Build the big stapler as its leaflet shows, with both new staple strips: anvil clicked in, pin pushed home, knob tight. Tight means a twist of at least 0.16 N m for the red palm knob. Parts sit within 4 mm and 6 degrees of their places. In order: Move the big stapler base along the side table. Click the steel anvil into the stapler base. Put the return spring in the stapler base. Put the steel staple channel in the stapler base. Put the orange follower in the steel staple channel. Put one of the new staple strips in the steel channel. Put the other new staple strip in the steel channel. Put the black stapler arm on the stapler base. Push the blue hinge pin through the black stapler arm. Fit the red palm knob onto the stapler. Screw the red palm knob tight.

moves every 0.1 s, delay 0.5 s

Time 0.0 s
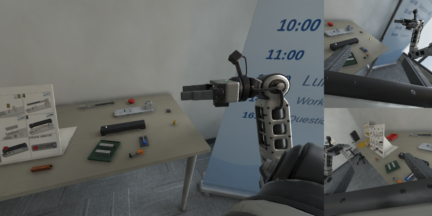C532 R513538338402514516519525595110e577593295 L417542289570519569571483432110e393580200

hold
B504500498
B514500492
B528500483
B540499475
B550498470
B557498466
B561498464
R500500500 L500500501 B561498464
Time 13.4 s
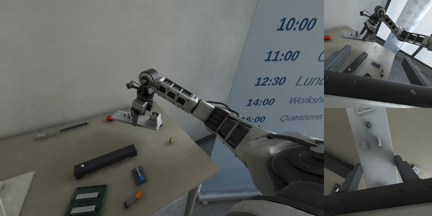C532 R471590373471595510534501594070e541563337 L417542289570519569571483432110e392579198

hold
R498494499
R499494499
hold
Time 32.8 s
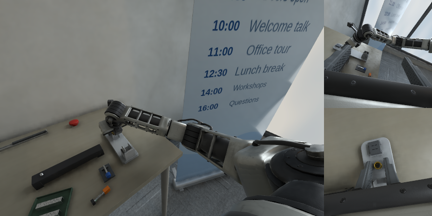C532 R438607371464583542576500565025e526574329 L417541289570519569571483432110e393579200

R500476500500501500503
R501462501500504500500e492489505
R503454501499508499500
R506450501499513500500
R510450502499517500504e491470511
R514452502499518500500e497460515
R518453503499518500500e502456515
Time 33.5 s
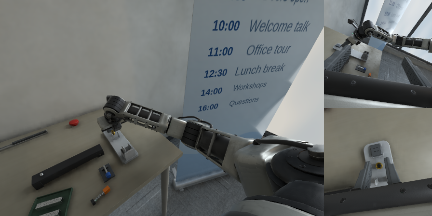C532 R438600371464583543577500564028e525572330 L417541289570519569571483432110e393579200

R523455503499519500500e505457512
R527457503499519500504e509457510
R531460504499518500500e514459508
R535463504498518500503e518460506 Le500500501
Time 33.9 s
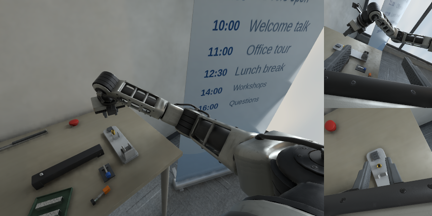C532 R441578372474584548589501546032e521563333 L417541289570519569571483432110e393579200

R538466504498518501500e521460504
R541468504499518501500e526462501
R543472504499518500500e527465498
R545475504499518500500e528469496
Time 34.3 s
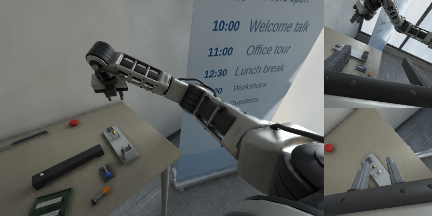C532 R452559373488584553598502520036e523544339 L417542289570519569571483432110e393579200

R546476504499518501500e529472495
R547479504499518501500e530475493
R548482504499519501500e529478491
R549483504499519501500e530479489
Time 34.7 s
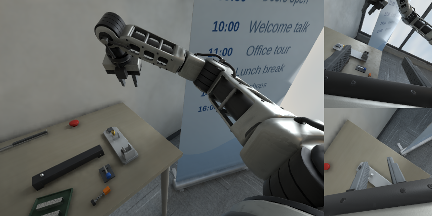C532 R469544375501585553600503492039e533527340 L417542289570519569571483432110e393579200

R550486504500518500500e530481487
R550490504500518500500e530484486
R549497504499516501500e530489486
R545504504499513501500e530494487
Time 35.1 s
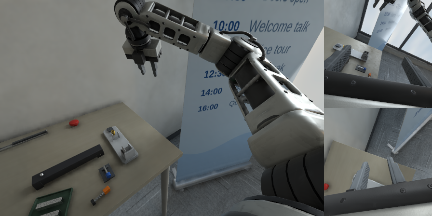C532 R489535376514586550594505465039e546515338 L417542289570519569571483432110e393580200

R530512502500508500500e522499491
R514516501e513501495
R505512500500501500500e506501498
hold
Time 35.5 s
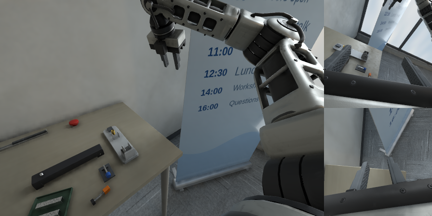C532 R514529378527586543579506439039e563506331 L417541289570519569571483432110e393579200

hold
hold
hold
hold
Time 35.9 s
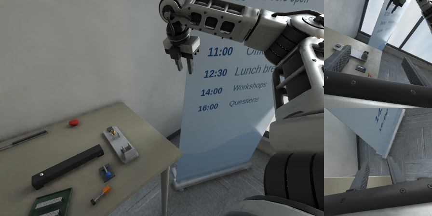C532 R522535379530586541574506433039e569506328 L417541289570519569571483432110e393580200

B501500504
B502500511
B504500518
B506500526
R499500500 B507500533
L499500500 B509500540
R499500500 L499500499 B510501546
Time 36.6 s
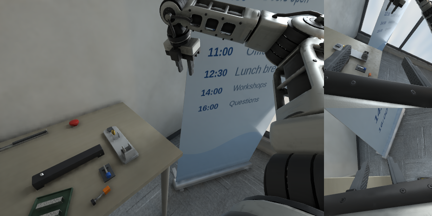C532 R522535379529587541574506433039e570506328 L417542289570519569571483432110e393580200

B511501553
R499500500 B512501559
B514501564
B515501568
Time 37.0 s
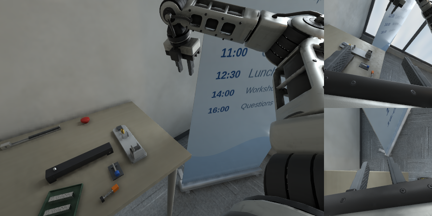C532 R522535379529587540574506433039e570506328 L417542289570519569571483432110e393580200

B516501572
L500500499 B516501576
R499500500 B517501579
B517501581
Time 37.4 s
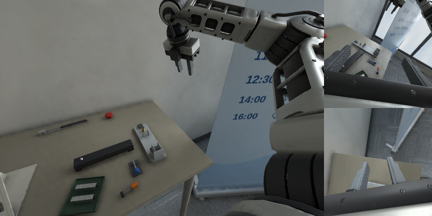C532 R522535379529587541574506433039e569506328 L417542289570519569571483432110e393580200

B518501582
B518501583
B518501583
B517502583
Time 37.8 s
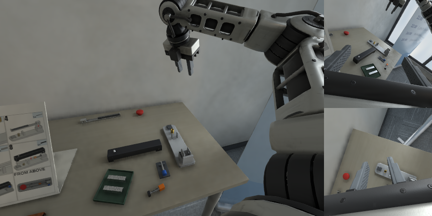C532 R522535379529587540574506433039e569506328 L417542289570519569571483432110e393580199

B517502581
B517501579
R500500500500499500500 B517501576
B516501573
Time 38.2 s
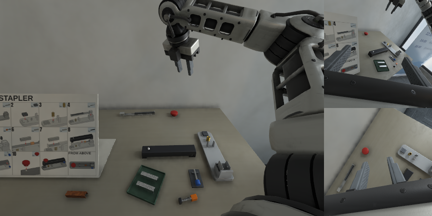C532 R522535379530587540574506433039e569506328 L417542289570519569571483432110e393580199

B515501569
B514501565
R501500500 B513501560
B511500554
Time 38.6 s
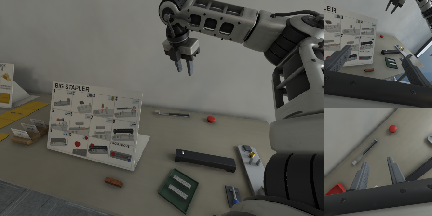C532 R522535379530587540574506433039e569506328 L417542289570519569571483432110e393580199

B510500547
L501500501 B509500541
R501500500 B507501534
B506500527
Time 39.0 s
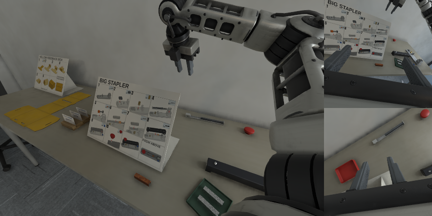C532 R522535379529587541575506434039e569506328 L417542289570519569571483432110e393580199

B504500520
R501500500500501500500 B503500513
L501500500
R501500500
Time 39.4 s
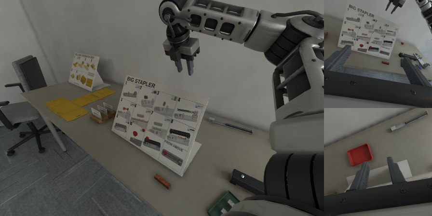C532 R522535379529587541575506434039e569506328 L417542289570519569571483432110e393580199

hold
hold
hold
R509508502500502500500
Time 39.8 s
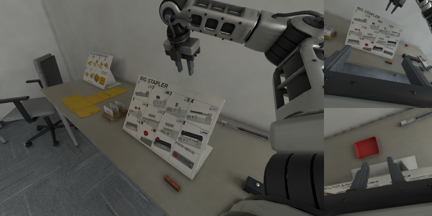C532 R522535379530587540574506433039e570506328 L417542289570519569571483432110e393580199

R518517504500505500500
R527524508500510499500
R532525511500515499500
R534524511500518499500
